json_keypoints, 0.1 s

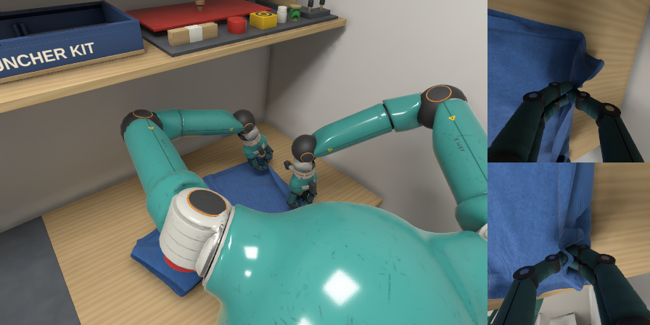R 413 16 51, 10 -11 -99, 64 -75 15, 0, tips 0 -9 144, 12 3 146, -12 3 146. L 578 146 57, 29 -31 -91, 61 -67 42, 0, tips 0 7 145, 12 -2 146, -12 -4 148. Base. Camera -224 139 738, 76 7 -65, 12 -99 3
{"right": {"points": [401.7, 29.2, 169.9, 406.7, 23.6, 49.7, 419.6, 8.5, 52.6], "thumb": [0.0, -9.4, 143.9], "index": [11.5, 3.0, 146.5], "middle": [-11.5, 3.3, 146.0]}, "left": {"points": [542.9, 182.6, 166.1, 584.1, 139.1, 61.7, 571.9, 152.5, 53.2], "thumb": [0.0, 7.4, 145.4], "index": [11.5, -2.0, 146.3], "middle": [-11.5, -3.8, 147.7]}, "base": [0.0, 0.0, 0.000]}

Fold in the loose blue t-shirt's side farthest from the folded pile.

{"right": {"points": [400.2, 32.5, 169.6, 408.9, 21.3, 50.1, 421.6, 6.5, 54.1], "thumb": [0.0, 19.0, 125.9], "index": [11.5, -21.2, 131.3], "middle": [-11.5, -19.8, 132.0]}, "left": {"points": [535.3, 192.5, 160.8, 585.6, 138.9, 65.4, 574.3, 151.3, 54.6], "thumb": [0.0, -24.1, 124.3], "index": [11.5, 21.9, 131.7], "middle": [-11.5, 23.6, 131.7]}, "base": [0.2, 0.0, -0.001]}
